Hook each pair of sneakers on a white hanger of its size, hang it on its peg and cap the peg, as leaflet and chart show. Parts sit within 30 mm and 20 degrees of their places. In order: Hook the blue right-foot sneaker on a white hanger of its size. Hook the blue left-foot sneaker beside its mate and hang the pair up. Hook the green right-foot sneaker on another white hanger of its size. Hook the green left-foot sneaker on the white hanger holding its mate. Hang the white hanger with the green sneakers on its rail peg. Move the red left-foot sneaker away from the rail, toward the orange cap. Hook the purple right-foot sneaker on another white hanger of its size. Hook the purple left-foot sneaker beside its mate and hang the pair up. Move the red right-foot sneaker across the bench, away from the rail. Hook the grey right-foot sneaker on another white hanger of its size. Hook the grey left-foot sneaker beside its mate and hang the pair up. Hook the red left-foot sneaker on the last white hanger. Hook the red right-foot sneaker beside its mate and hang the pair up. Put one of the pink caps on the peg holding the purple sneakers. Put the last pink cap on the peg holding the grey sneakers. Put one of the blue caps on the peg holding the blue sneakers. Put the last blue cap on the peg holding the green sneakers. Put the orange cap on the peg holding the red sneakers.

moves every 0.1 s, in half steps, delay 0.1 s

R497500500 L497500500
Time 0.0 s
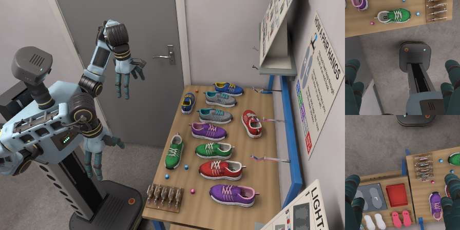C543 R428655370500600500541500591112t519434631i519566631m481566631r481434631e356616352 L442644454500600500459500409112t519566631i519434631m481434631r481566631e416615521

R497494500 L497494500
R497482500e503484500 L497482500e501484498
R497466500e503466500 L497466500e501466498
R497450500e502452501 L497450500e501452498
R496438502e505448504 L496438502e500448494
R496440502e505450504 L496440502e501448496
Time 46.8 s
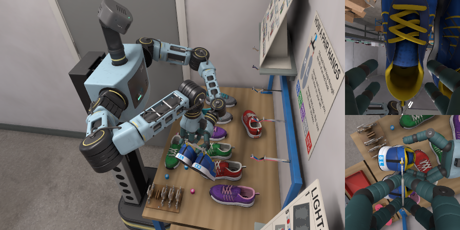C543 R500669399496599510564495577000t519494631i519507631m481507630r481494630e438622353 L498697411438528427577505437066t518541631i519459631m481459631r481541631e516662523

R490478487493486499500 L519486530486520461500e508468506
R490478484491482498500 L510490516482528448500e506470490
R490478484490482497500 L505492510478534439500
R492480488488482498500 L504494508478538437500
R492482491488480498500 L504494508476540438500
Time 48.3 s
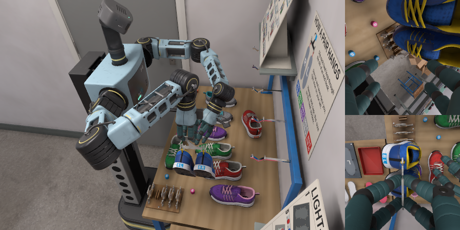C543 R496661391498599488528512595000t519494631i519507631m481507630r481494630e436620354 L504694418446573458458433439066t518541631i519459631m481459631r481541631e518646517

R491488498490482502500 L500496506482556450500
R493488499489482501500 L502496504483556452500
R494488498489482501500 L499496504485558453500
R493488496490482502500 L500496503486558454500
R493488496490482502500 L500496503489560454500
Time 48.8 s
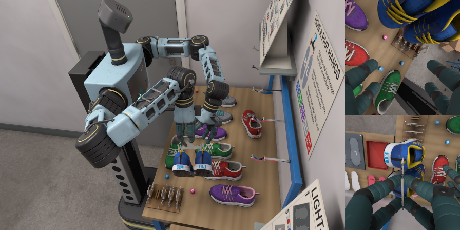C543 R495659390499598480514520597000t519494631i519507631m481507630r481494630e437619354 L505694419460586468416452477066t518541631i519459631m481459631r481541631e517641513

R491486498490482502500 L500498503492560454500
R491486498489482504500 L499498504493562455500
R491484498489482504500 L499496504495562456500
R491484498489482504500e496486507 L500496506499562457500
R490484497489482504500e494484508 L500496506502562457500e485470474
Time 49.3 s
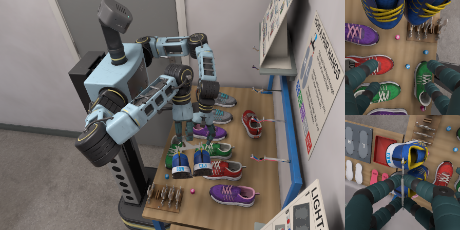C543 R493656388500596473500527596000t519494631i519506631m481507630r481494630e437618354 L506694419479595478404484524066t518541631i519459631m481459631r481541631e515636509

R488482495489482504500e489482507 L499498504507562458500
R490480494489482504500e492484506 L499498504510562461500
R488480492489484504500e492484506 L499498504511558465500
R490480494489484504500e492484506 L499498504513552469500
R488480495490486505500e490484505 L499498504512546473500
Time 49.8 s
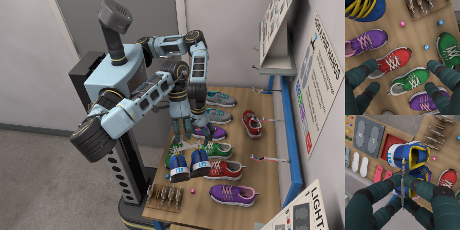C543 R491652386501594466486534593000t519494631i519506631m481507630r481494630e434614356 L507694420500599488425508566066t518541631i519459631m481459631r481541631e512630503

R488480495492488504500e489488504 L498498506514540478500
R488480495495490503500e490492502 L496496505511532483500
R488482495495492503500 L496496505509524487500
R490484497t500524486m500464471r500536470 L497498503505516491500
R493488499496498502500 L497498503504510495500
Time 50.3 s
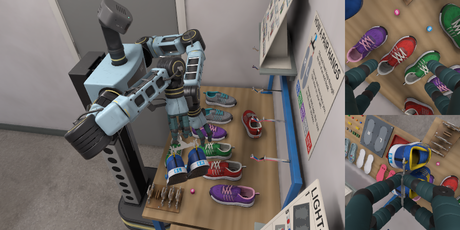C543 R489649384502592461477538589000t519494631i519506630m481506630r481494630e432612356 L507693421513599495447511584066t518541631i519459631m481459631r481541631e509627499

R497490500497498500500 L499498504503504497500
R497494503
R497496503
hold
hold
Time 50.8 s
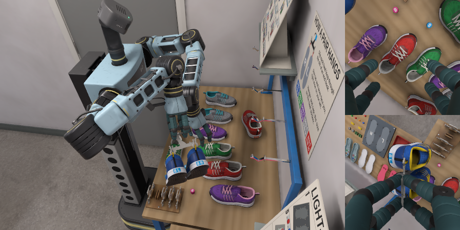C543 R489648384502592460475539589000t519494631i519506630m481507630r481494630e431612356 L507693421515599496450511586066t518541631i519459631m481459631r481541631e508626498

hold
hold
R499498507
hold
hold
hold
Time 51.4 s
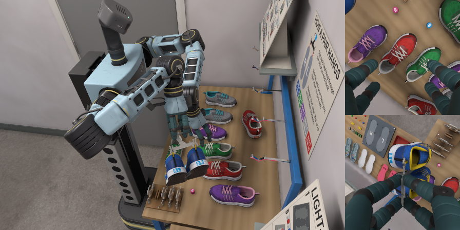C543 R489648384502592460475539589000t519494631i519506630m481507630r481494630e432611356 L507693421515599496450511586066t518541631i519459631m481459631r481541631e508626498

R497496503
hold
B500500501
B500502508
B501505520
B502508534
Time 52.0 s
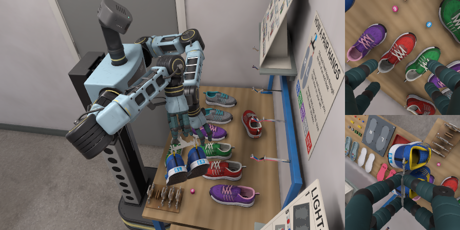C543 R490648385503592461474539588000t519494631i519506630m481507630r481494630e433611357 L508693422515599497448510585066t518541631i519459631m481459631r481541631e508626499

B503511547
B504513557
B504515565
B503516570
B503517572
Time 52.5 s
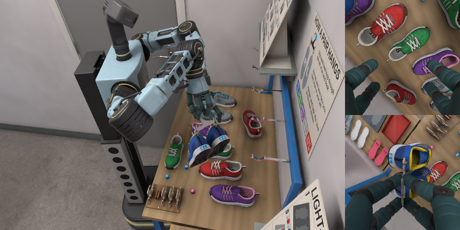C543 R512648409510592462456539581000t519494631i519506630m481507630r481494630e458611368 L521693449515599500432510572066t518541631i519459631m481459631r481541631e506626522

B504517571
B504516567
B503514559
B502511549
B502508537
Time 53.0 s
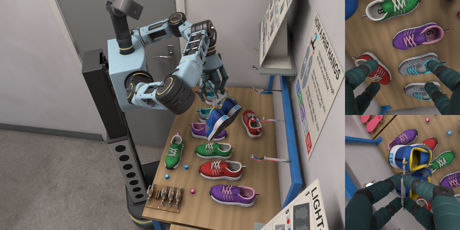C543 R529648443520592465437539568000t519494631i519506630m481507630r481494630e488611389 L528693484514599503416511553066t518541631i519459631m481459631r481541631e495626550

B502505524
B501502511
L498500499 B501502509
B503504519
B506506534
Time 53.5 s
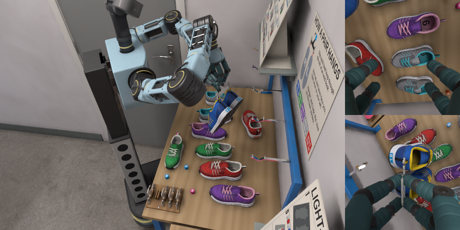C543 R532648452522592467432539563000t519494631i519506630m481507630r481494630e497612398 L529693493514599505412510547066t518541631i519459631m481459631r481541631e490626559

B508508547
B510510558
Rt500524485i500464472 B511512566
B512513570
B512513571
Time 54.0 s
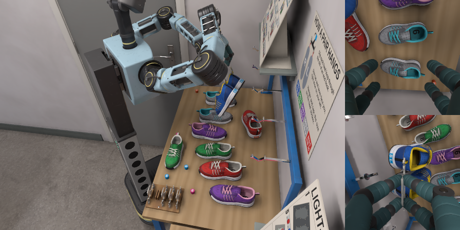C543 R542648483529592472421539547000t519494631i519506631m481507630r481494630e517611421 L530693523513599507404510527066t518541631i519459631m481459631r481541631e479626577

B512513569
B511512565
B509510557
B507508546
B506506534
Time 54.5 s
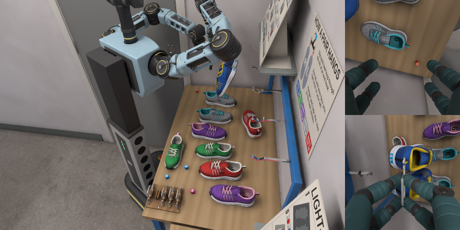C543 R545648521534592480412539527000t519494631i519506631m481507630r481494630e536611454 L524693556511599510401511503066t518541631i519459631m481459631r481541631e460626596

B504504520
hold
hold
hold
hold
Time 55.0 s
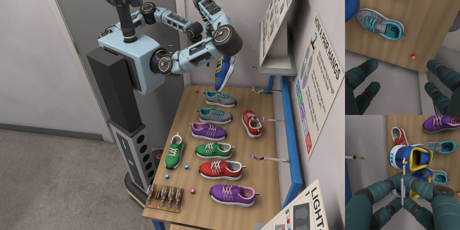C543 R544647527535592482411539522000t519494631i519506631m481507630r481494630e540612464 L521693562510599511401511498066t518541631i519459631m481459631r481541631e455626601

hold
hold
hold
hold
hold
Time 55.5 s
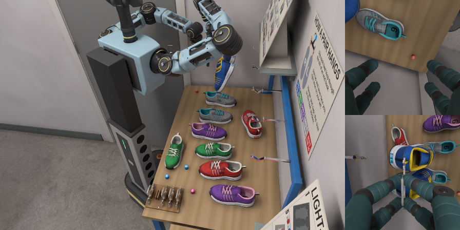C543 R544648528535592482411539522000t519494631i519506631m481507630r481494630e540611464 L521693562510599511401511498066t518541631i519459631m481459631r481541631e455626601

hold
hold
hold
R499500504
R502502507
R507506514
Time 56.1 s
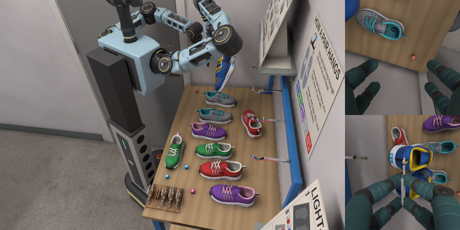C543 R544648528535592482411539522000t519494631i519506631m481507630r481494630e540611464 L521693562510599511401511498066t518541631i519459631m481459631r481541631e455626601

R513510522
R521516531
R529520540
R538524548
R546528557501498498500
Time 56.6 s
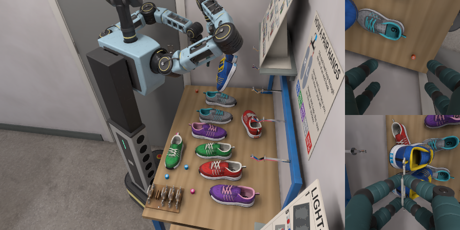C543 R549651533535592482411539522000t519494631i519506631m481507630r481494630e541611469 L521693562510599511401511498066t518541631i519459631m481459631r481541631e455626601

R551532564e507498553
R551534570e506498560
R550536574501498498500e504500566
R548538573e506506568
R547536566e504510564
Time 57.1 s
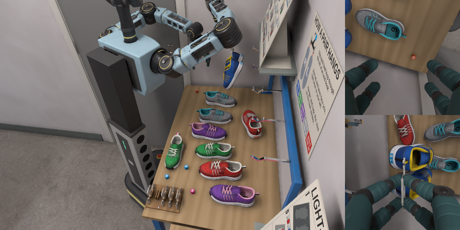C543 R561659548535592481410538522000t519494631i519506631m481507630r481494630e543611481 L521693562510599511401511498066t518541631i519459631m481459631r481541631e455626601

R546532557503500497500e503512558
R543526545e502514547
R542520533e502512538
R537514521
R532506512
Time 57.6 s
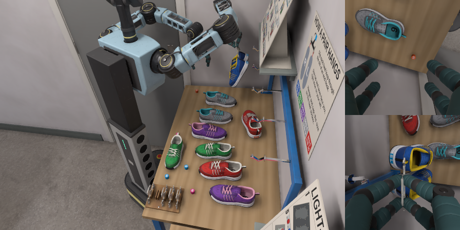C543 R572666560535592481410538522000t519494631i519506631m481507630r481494630e544614494 L521693562510599511401511498066t518541631i519459631m481459631r481541631e455626601

R521502503
R513498500
R504498498
hold
hold
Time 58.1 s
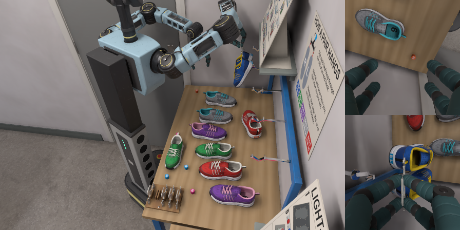C543 R577668561535592482410539522000t519494631i519506631m481507630r481494630e544615495 L521693562510599511401511498066t518541631i519459631m481459631r481541631e455626601

hold
R500496497496502499500
R504498495492504501500
R509500492486508504500
R516500490480510504500
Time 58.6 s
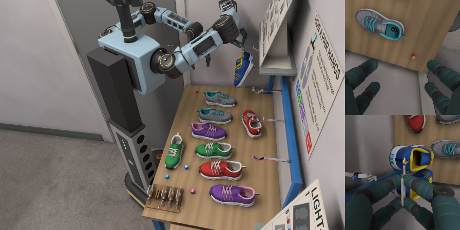C543 R578668560535591479411539522000t519494631i519506631m481507630r481494630e544615496 L521693562510599511401511498066t518541631i519459631m481459631r481541631e455626601

R524502487478510505500
R531500482476510503500
R534502482478510505500
R535500483482508503500
R537500487489506501500
